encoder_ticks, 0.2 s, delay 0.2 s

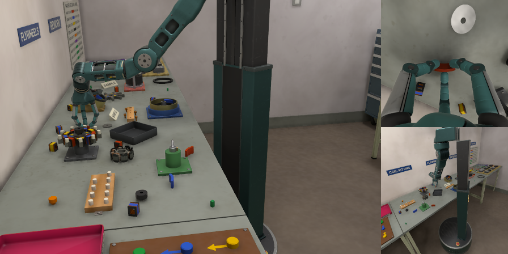R joints 43 33 53 -37 -69 -110, 410 -391 811, 1 0 -100, 26 97 1, 24, tips 0 -20 153, 18 10 153, -17 10 152. Torso joints 727. Base. Camera 965 1040 1321, -58 -74 -34, -78 62 -2
2538,2424,2653,1628,1258,800,24,0,-20,153,18,10,153,-17,10,152,727,0,0,2048

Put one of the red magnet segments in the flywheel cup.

2538,2425,2649,1626,1261,803,16,0,-15,153,14,7,153,-13,8,152,727,0,0,2048
